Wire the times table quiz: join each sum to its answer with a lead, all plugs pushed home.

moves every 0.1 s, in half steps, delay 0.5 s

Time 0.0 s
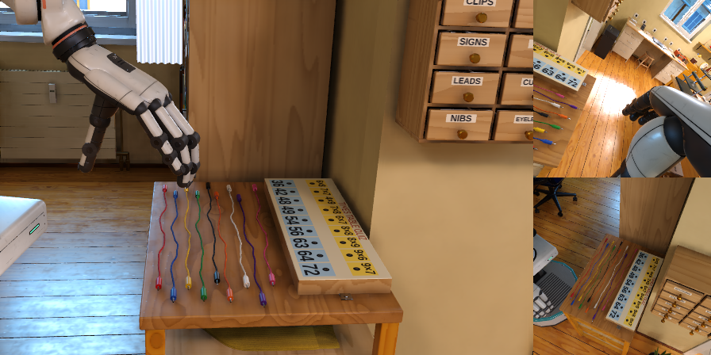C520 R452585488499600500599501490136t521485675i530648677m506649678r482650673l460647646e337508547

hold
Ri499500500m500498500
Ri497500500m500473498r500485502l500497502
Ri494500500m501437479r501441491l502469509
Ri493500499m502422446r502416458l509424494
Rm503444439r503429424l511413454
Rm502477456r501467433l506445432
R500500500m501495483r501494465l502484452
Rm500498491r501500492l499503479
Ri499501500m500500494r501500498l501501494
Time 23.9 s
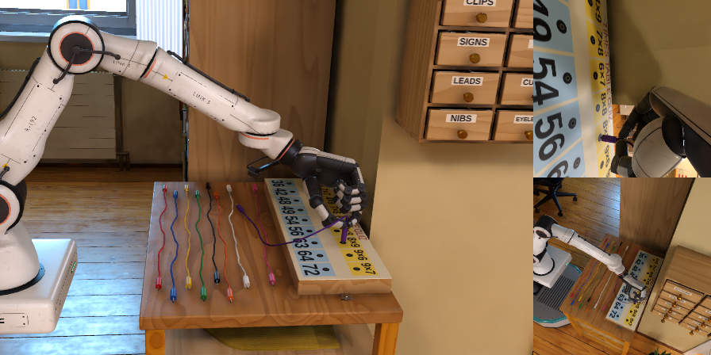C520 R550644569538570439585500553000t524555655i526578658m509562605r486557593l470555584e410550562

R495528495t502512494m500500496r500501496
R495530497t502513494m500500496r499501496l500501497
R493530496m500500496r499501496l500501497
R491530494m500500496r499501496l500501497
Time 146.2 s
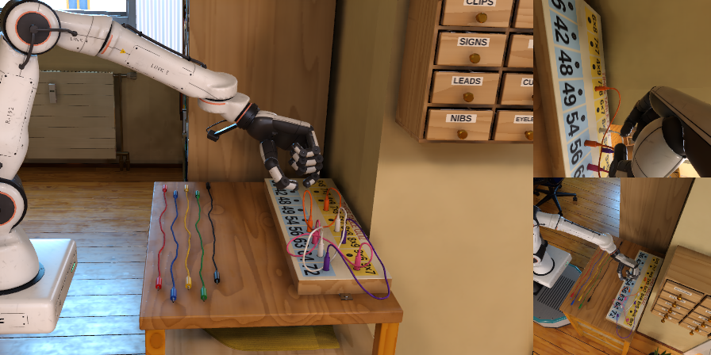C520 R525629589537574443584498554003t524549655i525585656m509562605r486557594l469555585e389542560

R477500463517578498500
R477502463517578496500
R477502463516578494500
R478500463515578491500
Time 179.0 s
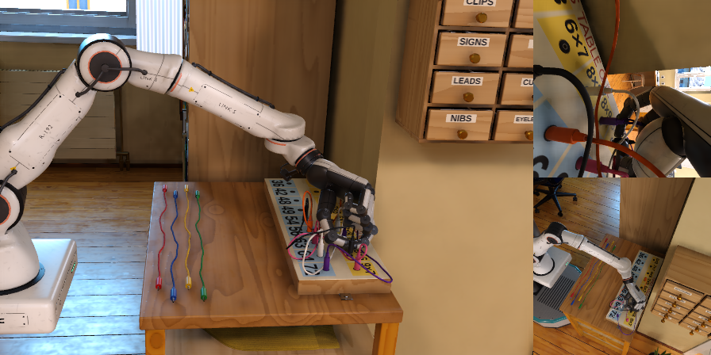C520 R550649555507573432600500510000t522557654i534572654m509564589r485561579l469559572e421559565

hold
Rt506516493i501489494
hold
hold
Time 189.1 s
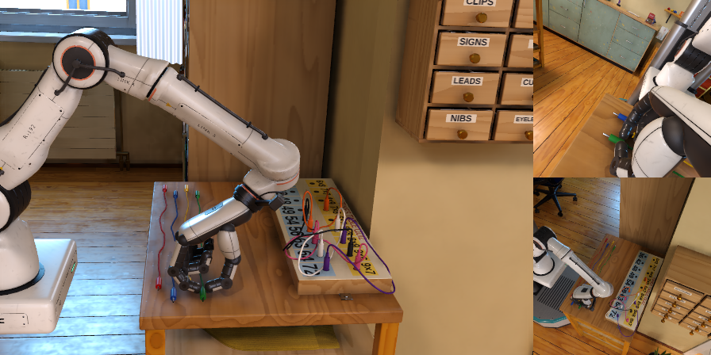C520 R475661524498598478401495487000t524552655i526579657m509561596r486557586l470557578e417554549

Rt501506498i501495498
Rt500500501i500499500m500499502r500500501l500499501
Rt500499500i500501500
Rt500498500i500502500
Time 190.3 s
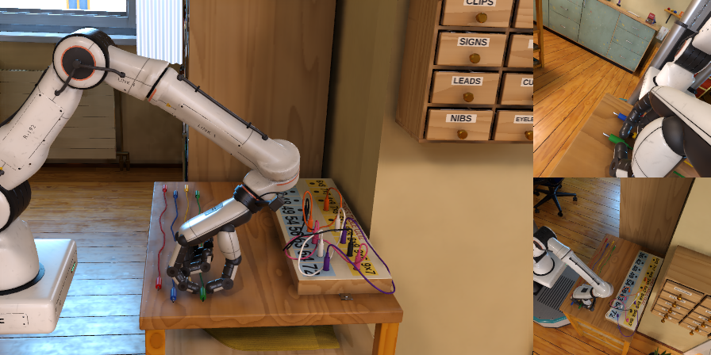C520 R475662524498598478401495487001t524550655i526583657m509561592r486558582l469558575e417554549

Rl500500502
Rl500500502
Rr500500501
R500492500l500501501
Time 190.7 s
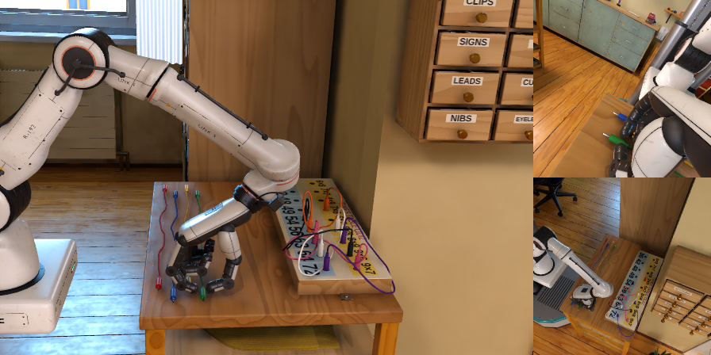C520 R475662524498598478401495487003t524549655i525585657m509561603r486557591l470554581e417554549

R500480500
R497470510
R494468523
R493476533
R495490534
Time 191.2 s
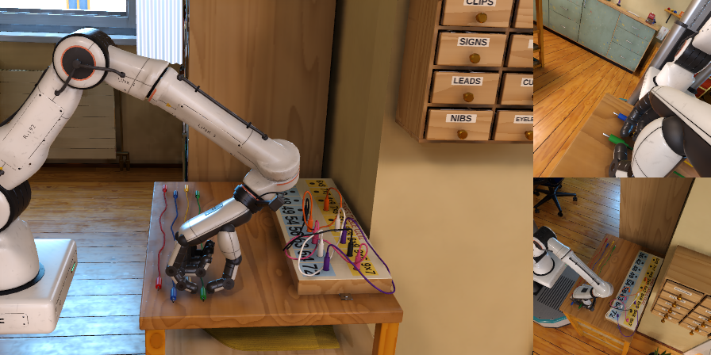C520 R475662524498598478401495487003t524549655i525585657m509562605r486557593l470554584e417554549

R495500526
hold
hold
R498498499500500500500
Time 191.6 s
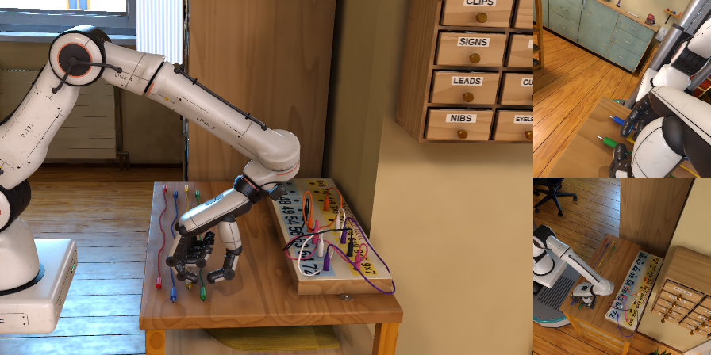C520 R475656528498598479401495487003t524549655i525585657m509562605r486557594l469555584e414552550

hold
R500500494500502500500
R501502480500504500500
R502508469500504500500
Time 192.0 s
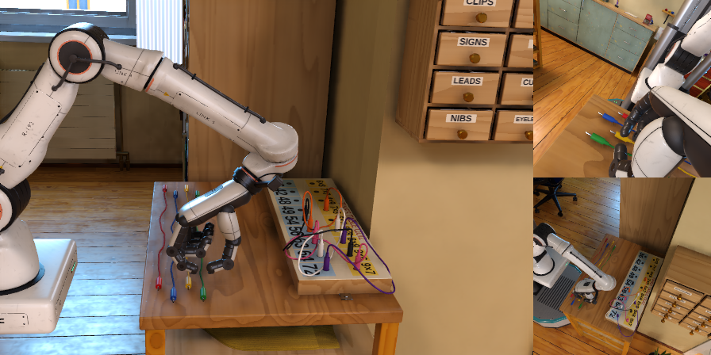C520 R474655532498598478401495487003t524549655i525585657m509562605r486557594l469555584e414552552

R503512466500504500500
R501514471500504500500
R501516482500504500500
R498514491
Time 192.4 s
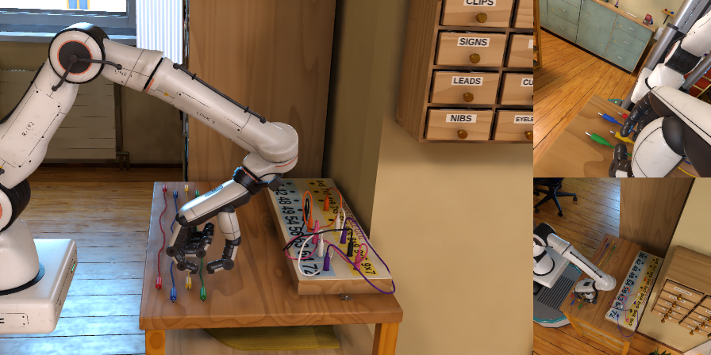C520 R474655532497597478401495488003t524549655i525585657m509562605r486557594l469555584e415552551

R499512496
R499508498
R498506499
R498504499t500505500i501494499
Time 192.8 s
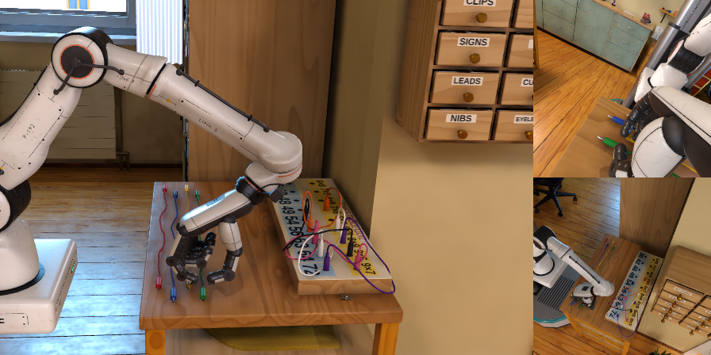C520 R475658525496598478401494491003t524549655i525585657m509562605r486557594l469555584e417554549

R498500499
hold
R498496499t500503500i500495500
Rt500500499i500498499
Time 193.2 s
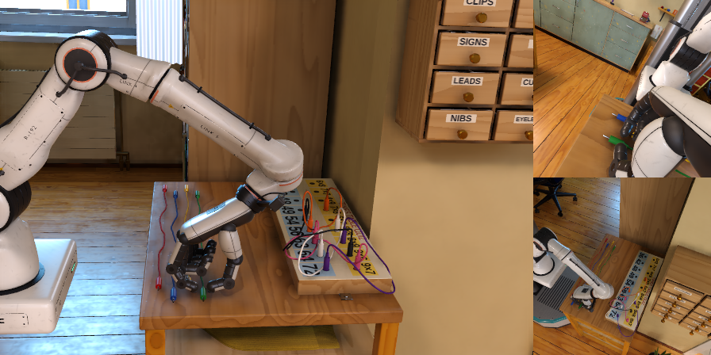C520 R475661524496597478401494492003t524549655i525585657m509562605r486557594l469555584e418555548

R498500499t501504497i501495497m500500497r500501497l501501498
R498500499t501508495i502492495m500499495r500500496l501501496
Rt502510495i502491495r500500496
Rt501511495i501490495m500500495r500500496l501501496
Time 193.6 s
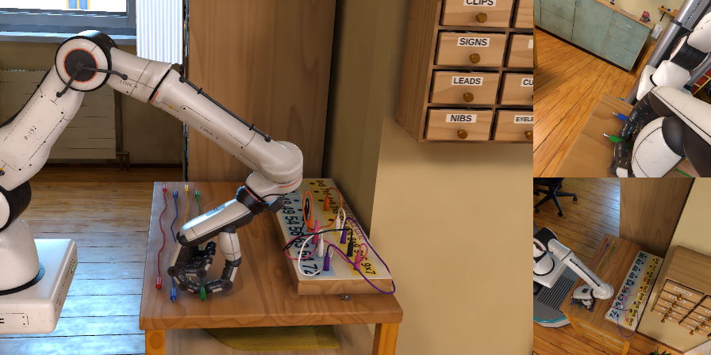C520 R475662524496597478401494492000t524553655i526580657m509562605r486557594l469555584e419555548

R498500499i501490495m500500495r500500496l501501497
Rr500500496l501501497
Rm500500496r500501496l500501497
Rm500500496r500501496l500501497
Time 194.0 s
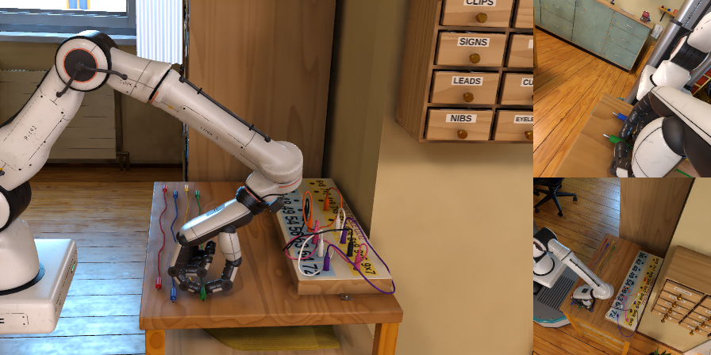C520 R475662524496597478401494492000t525552654i526579656m509562603r486557591l470556582e419555548

hold
R498500499m500501496r499501496l500501497
hold
hold
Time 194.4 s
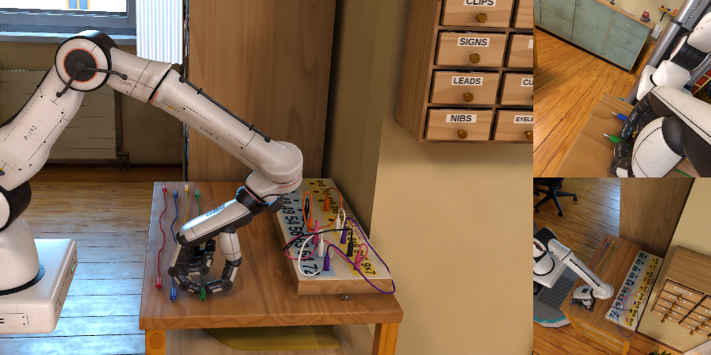C520 R475662524496597478401494492000t525553654i526579657m509561596r486557587l470557578e419555548

Rm500502498r500502499l500501499
hold
hold
R500480500t501513494i502488494r499502499
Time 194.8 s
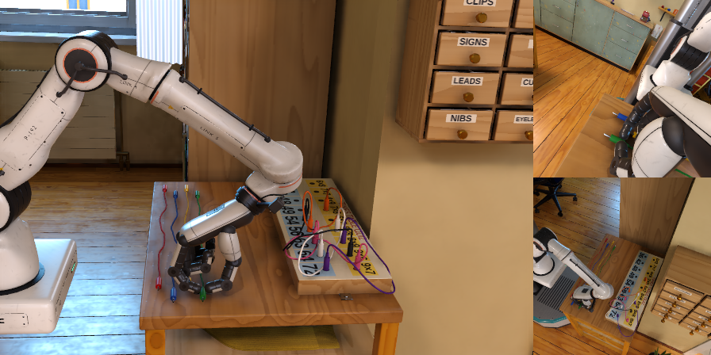C520 R475662524496597478401494492000t525553654i526579657m509562592r486558582l470558574e419555548

R501458504500498500500i503487493
R508438519502490499500t502514493
R518426536506478500500i503486492
R525422548510466503500
R530426553512458503500
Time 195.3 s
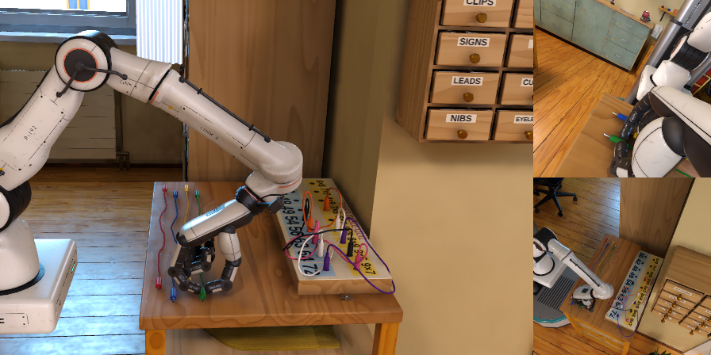C520 R475662524496597478401494492000t524553655i526579657m509564589r486560580l469560572e419555548

R530430553515450506500
R528436551516444508500
R526444544514442510500
R524448541514438510500
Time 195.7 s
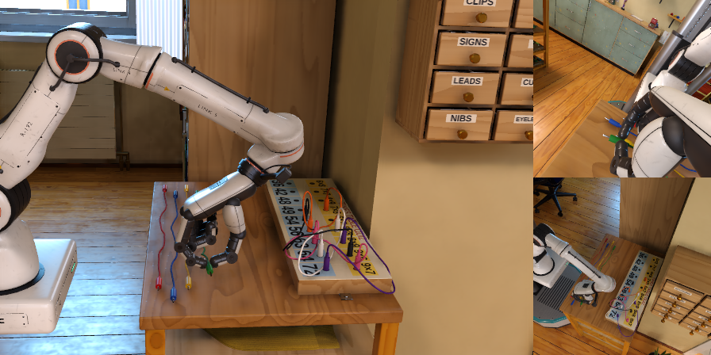C520 R479645531499598483403495476000t525554654i527579657m509564589r485561579l469560572e413551551

R525456540513436512500
R525466540512438516500
R527472540510438517500
R526476542508436517500
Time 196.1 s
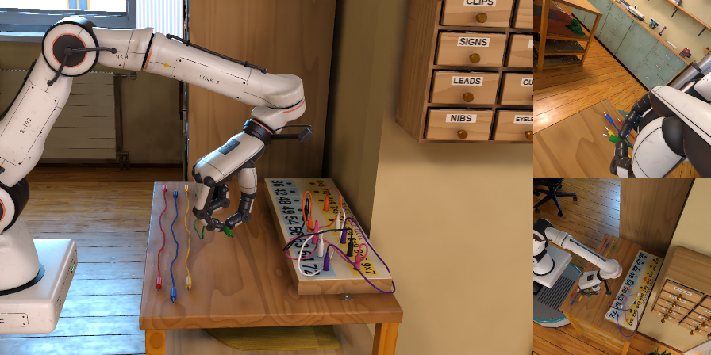C520 R485632542498600494421495439000t525554654i527579657m509564589r485561579l469560572e409550556

R526482544508436517500
R527488546506436518500
R527492546502436517500
R527496548500436516500
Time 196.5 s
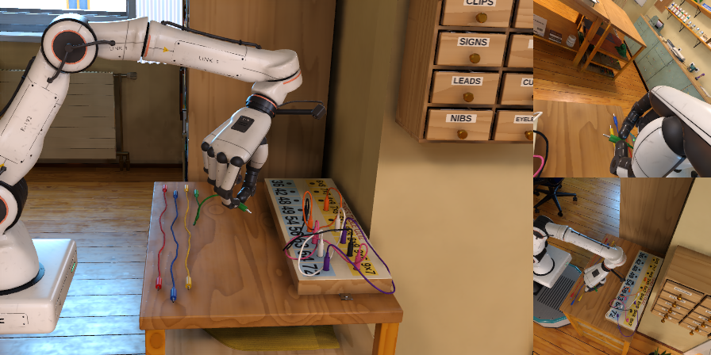C520 R490624550489599500453495412000t525554654i527579657m509564589r485561579l469560572e408549559

R525496548497436518500
R525498548495436517500
R524502550494436515500
R523502554492436514500
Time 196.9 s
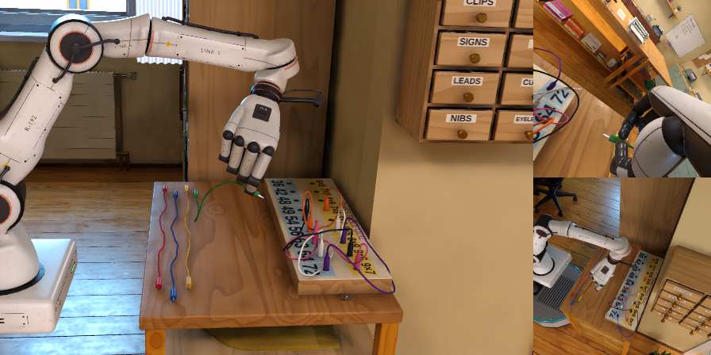C520 R495621560474597496500496400000t525553654i527579657m509564589r485561579l469560572e409550563

R523502554490438514500
R525502556489436512500
R524502558487438509500
R523500562486438507500
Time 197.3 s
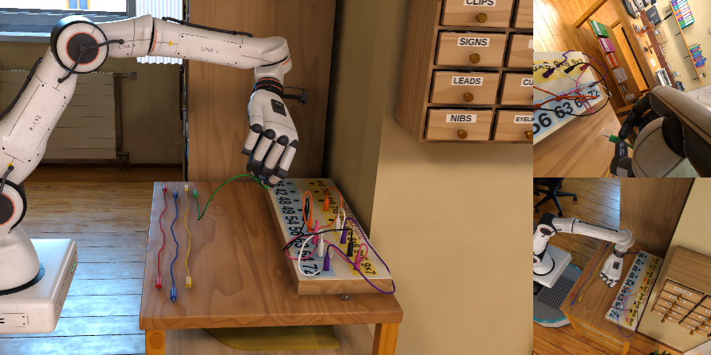C520 R501620571465590475553497416000t525553655i527579657m509564589r485561579l469560572e409551569

R526502569486438505500
R528502574486440505500
R534502577487444503500
R537504582488448499500
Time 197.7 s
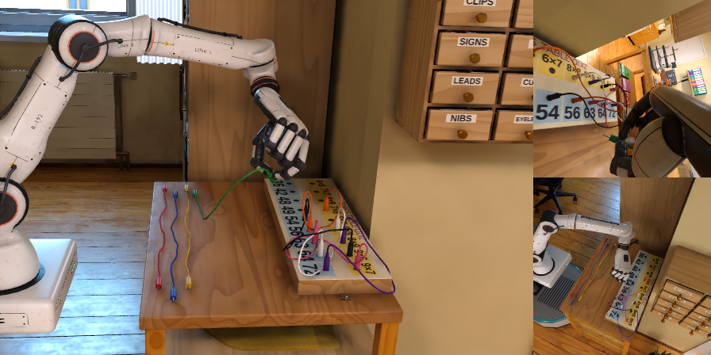C520 R506620581471584454583498444000t525553655i527579657m509564589r485561579l469560572e407551572

R540510585490454497500
R541524583493462496500
R533556564497478497500
R526582544
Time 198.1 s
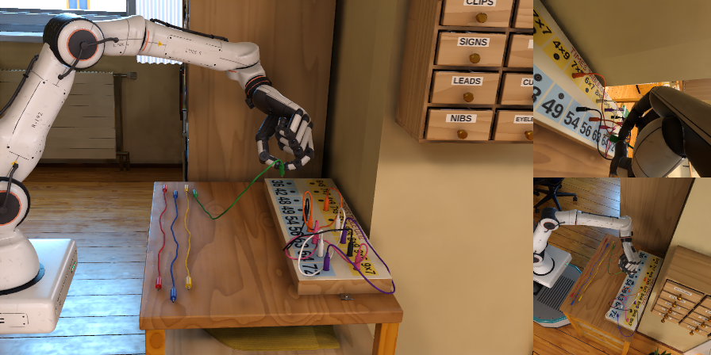C520 R514620595491575435599500487000t525553655i527579657m509564589r485561579l469560572e404551576

R518594525
R509588513
R501568502
R499548498
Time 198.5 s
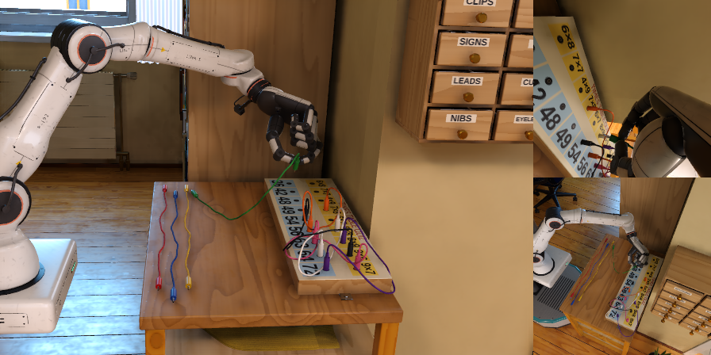C520 R524624613513569428598500518000t525553655i527579657m509564589r485561579l469560572e406554583

R499522498
hold
hold
hold
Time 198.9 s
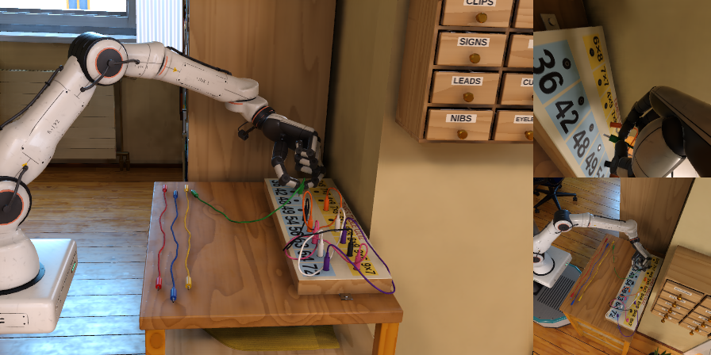C520 R527645619514569429598500519000t525553655i527579657m509564589r485561579l469560572e413563590

hold
hold
hold
R498500499
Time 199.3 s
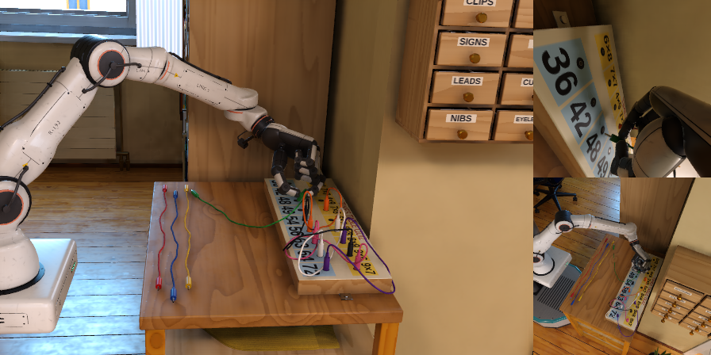C520 R527647619515569429598499520000t524554654i527579657m509564589r485561579l469560572e413563590

R499496502t504513494
R498496508
R495498511
R496502509
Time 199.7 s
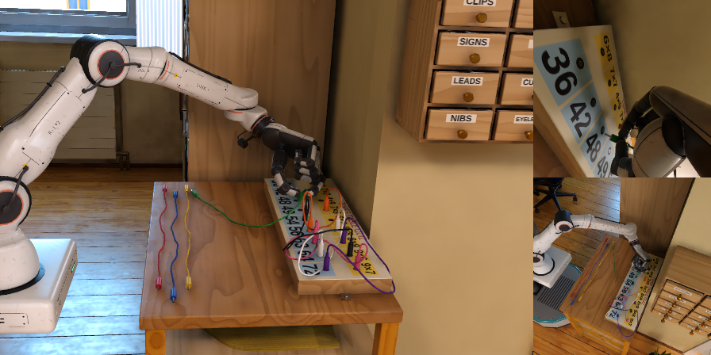C520 R528647619515569429598499520000t524554654i527579657m509564589r485561579l469560572e413563590

R497504505
R495508505
R495510505
R494508507
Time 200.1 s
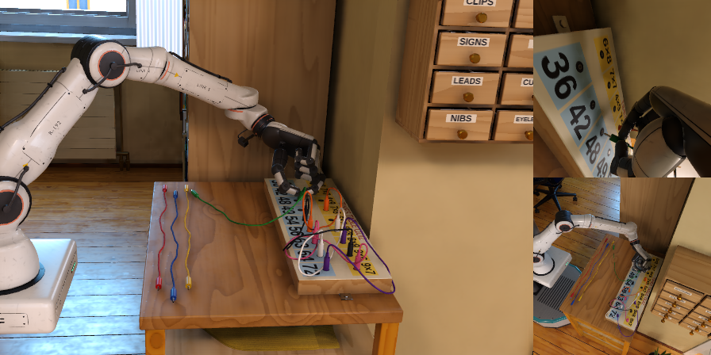C520 R527647620515569429598500520000t524553655i527579657m509564589r485561579l469560572e414563590

R494500509
R492498514
R491498518
R493500519
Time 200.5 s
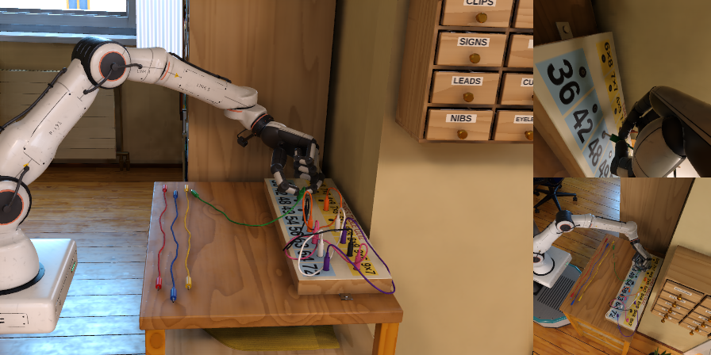C520 R527647622515569430598499520000t524553655i527579657m509564589r485561579l469560572e414564591

R491504518
R492506508
R494506498
R497506495
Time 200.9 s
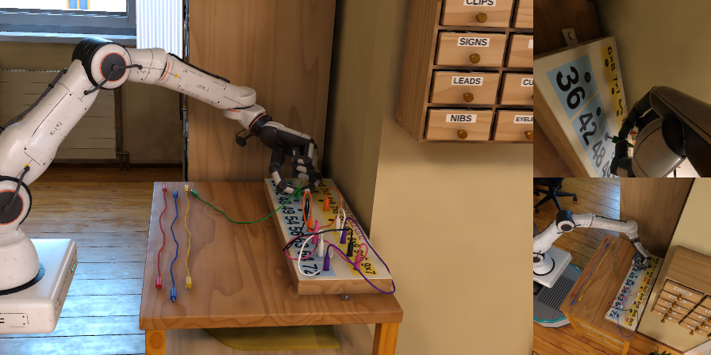C520 R526647624515569429598499520000t524553655i527578657m509564589r485561579l469560572e414565592

R499508498
hold
hold
R499506498t503510495i502489494
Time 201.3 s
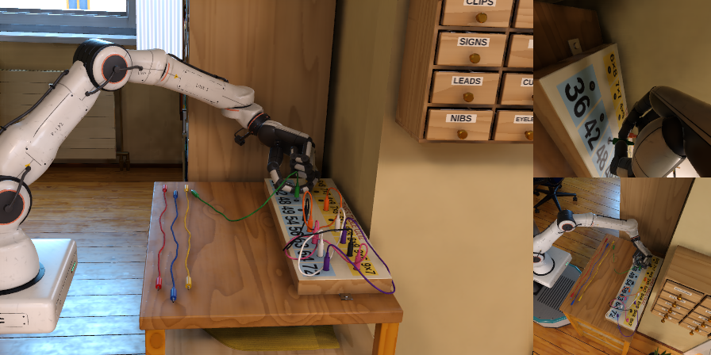C520 R525648627515569429598499520000t525553655i527579657m509564589r485561579l469560572e414566594

R501508498t501504498i500496498
Rt500499500i500501500
R499504498t500499500i499502500
R499500498t501498500i500503500
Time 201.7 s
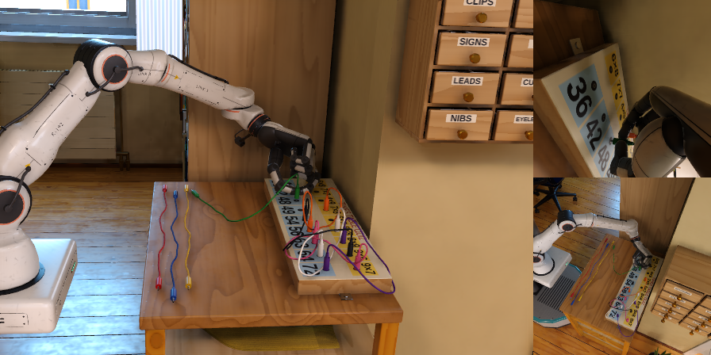C520 R525648627515569429598499520000t525553655i527579657m509564589r485561579l469560572e414566594

R499494498t501497500i500503500
Rt500497500i500503500
R499492498t500499500m500499504r500499502l500499502
R500476492i499502500m500499508r501495505l501497507
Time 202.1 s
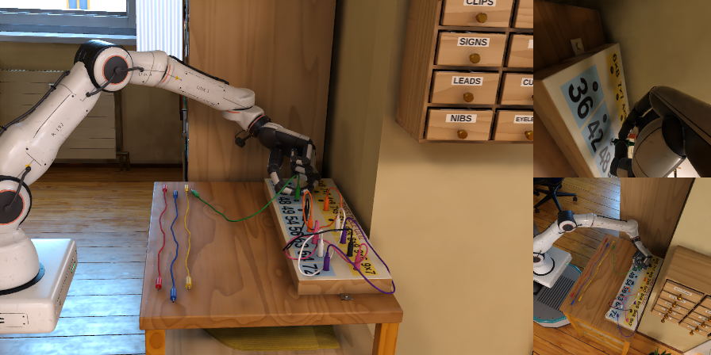C520 R525649627515569429598500520000t524552655i527579657m509564589r485561579l469560572e414567595

R499462487t499504500i499497500m499498516r500496514l502496512
R498468491t500506500i500495500r500498512
R499486496i500494500m500499508l501499506
R499498498t500504500i500494500
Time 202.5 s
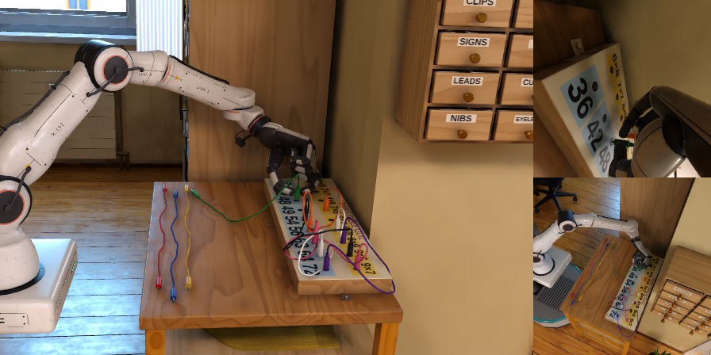C520 R525649627515569429598500520003t525549655i527583657m509564589r485561579l469560572e414567595

R499500498t500504500i501494500
Rt500502499i501496498
R499504498t501509495i502491494m500500497r500501497l500500497
R497514497t502514492i503485491m500499495r500500496l501500496
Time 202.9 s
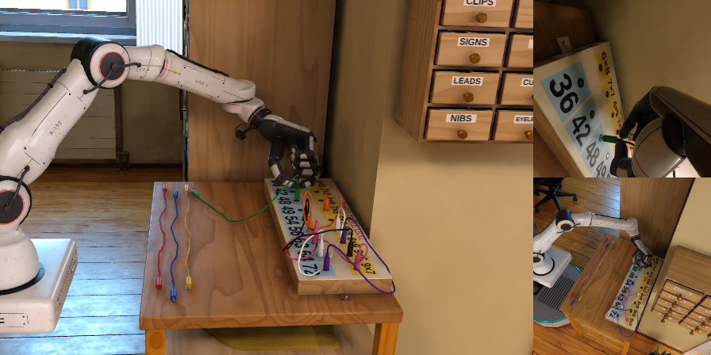C520 R525644626515569430598500520000t524554655i526580657m509562604r486557593l470556584e413564593

R497522497t503515492i503484491r500500496
R495526495t503515493m500500495r500500496l501501496
R492528492m500500495r500500496
R492528492r500501496l501501497
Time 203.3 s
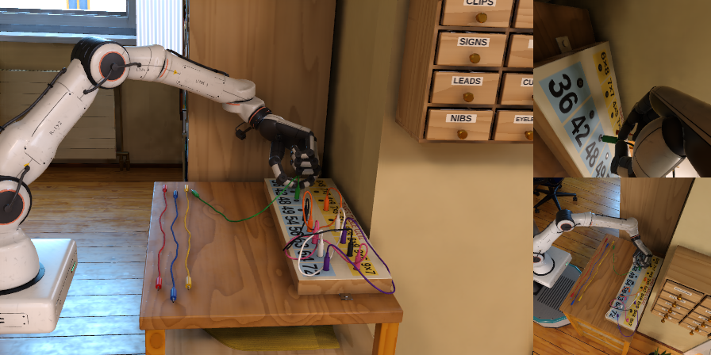C520 R526643626515569429598499520000t524554656i526578658m509561605r486557594l470556585e413564593

R495524495m500500496r500501496l500501497
R493522496m500500496r500501496l500501497
R491522496
Rm500501496r500501496l500501497
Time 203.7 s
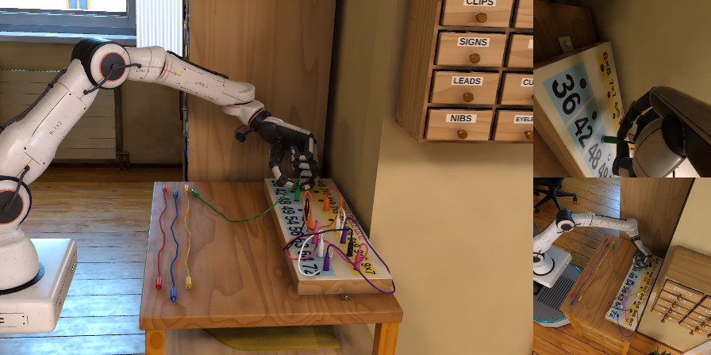C520 R526645626516569430598498520000t521555655i529578658m509561599r486557588l470556580e413565593

R491520494
R495512497
R498504499m500502498r499502499l500501499
R498502499
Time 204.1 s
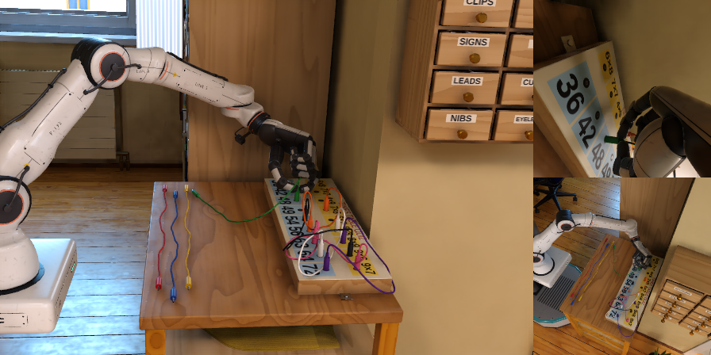C520 R526646626516570430598498520000t521555655i529578658m509561593r486558583l470558576e413565593

hold
hold
R498502499t505513493i499486492m500500502
R500500500500500500500t505506496i499493495m500499507r500499505l501499502
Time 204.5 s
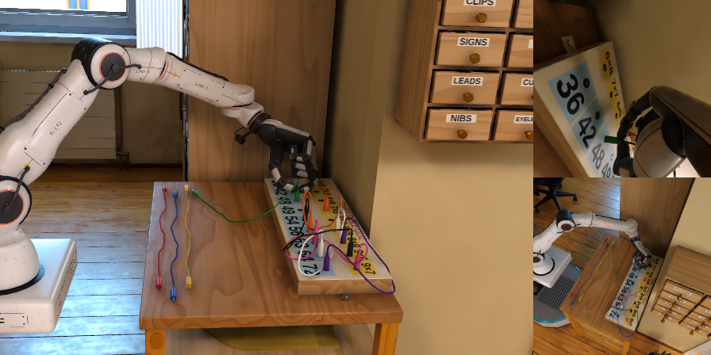C520 R526646626515570430598498520000t521555655i529578658m509562590r486559580l469559573e413565593

Rt504498498i499503498m500497511r500497511l501498506
R498496499t504495499i499508499m500499508r500499508l501497507
R495486511t503495500i498509500m499500509r500499504
R494468523t501495500i498506501m500501507r500500503
R492444531502500501500t500498500i499501500m500499505l500500502
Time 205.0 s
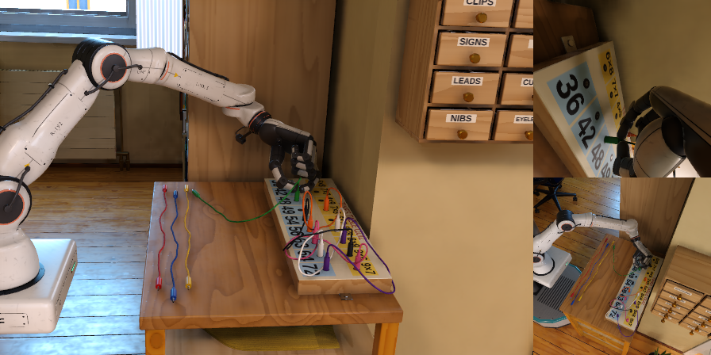C520 R526646626515569429598499520000t520554656i528577658m509564589r486560580l469560573e413565593

R488424530506498502500t499500500i500499500m500500502r500500503l500500502
R476406521515494504500t500501500r500500503l500500502
R459406508523492506500r500499502l501500502
R433436503532488510500l501500502
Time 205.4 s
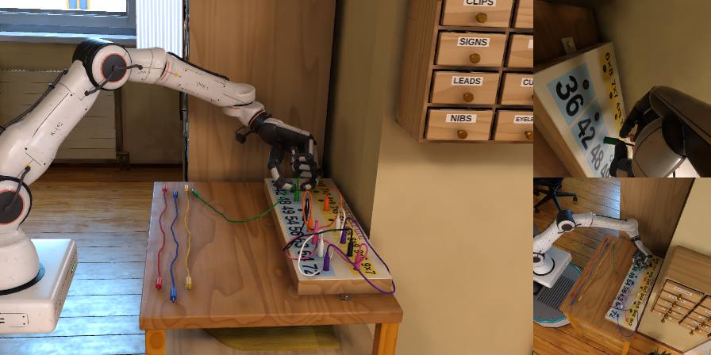C520 R526645627515569429598499520001t524550654i526584656m509562600r486558589l469556580e413565594

R410476506540484514500
R400496505549482519500l500499501
R402502503552482522500l500499501
R419504502546484522500
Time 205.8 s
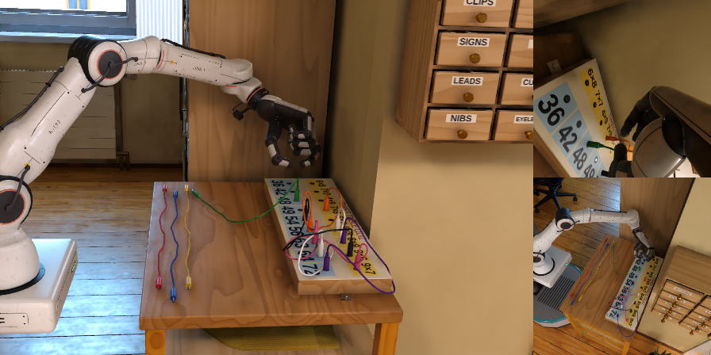C520 R523631634515573433598499522004t524548654i525585657m509561605r486558593l469556582e410562593

R437504502536488520500
R448506501530490518500
R452506500529490516500
R452512500525492515500
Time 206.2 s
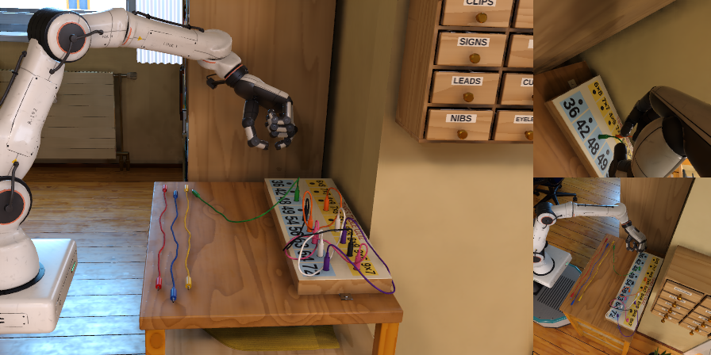C520 R505624636514590458594501533003t525549654i525585657m509561605r486557594l470556584e394547576

R452520500521492514500
R452526502519492513500
R452528502519492513500
R443546504521492516500
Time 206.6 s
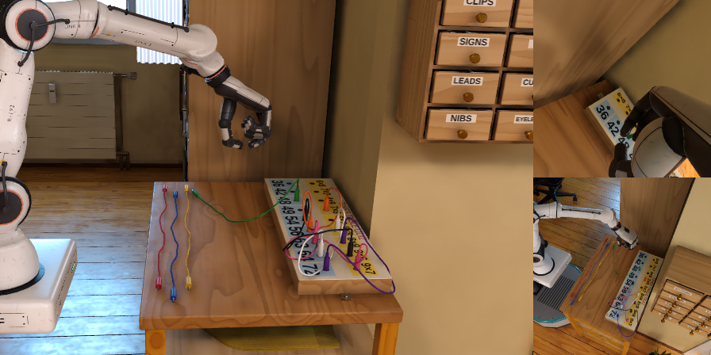C520 R490625639504599485590503544003t525549654i525585657m509561605r486557594l469555584e383541563

R432572507521492516500
R441586505514496510500
R456588503507500506500
R471578501
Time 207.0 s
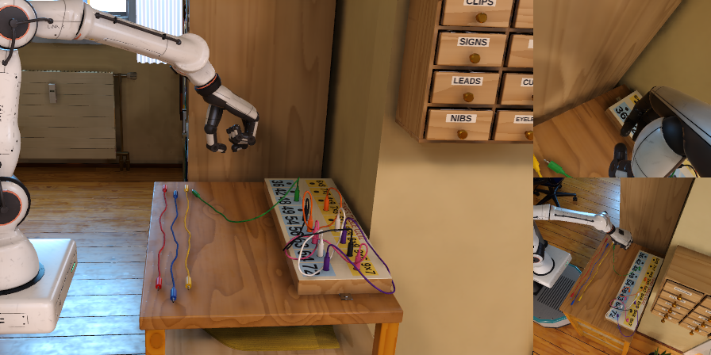C520 R479629641495600501586504551003t525549654i525585657m509561605r486557594l469555584e377539557

R482560499
R492530498
R497510497
R499500498
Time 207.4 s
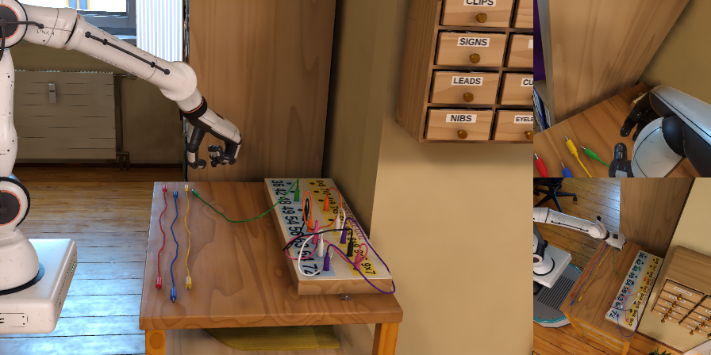C520 R464645643485598513583505556003t525549654i525585657m509561605r486557594l469555584e375539556

hold
hold
R497500503
R496504509
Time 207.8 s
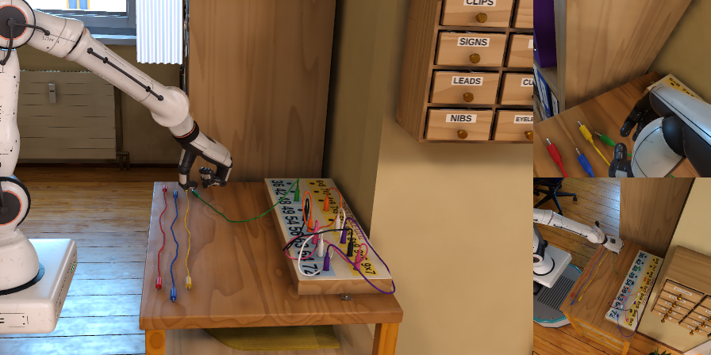C520 R461656643484598514583506556003t525549654i525585657m509561605r486557594l469555584e377539557

R495510513500502500500
R492516514
R493518511
R497520505
R499516502
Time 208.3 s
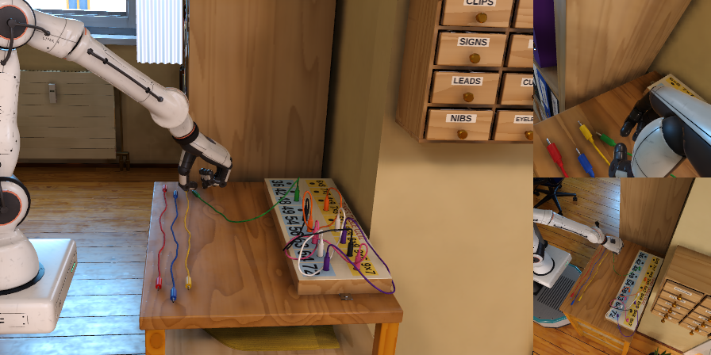C520 R461656644484598514583506556003t525549654i525585657m509561605r486557594l469555584e377539558

R498508499
hold
R499500498t500501500i500498500
R501502498t500504500i501495500
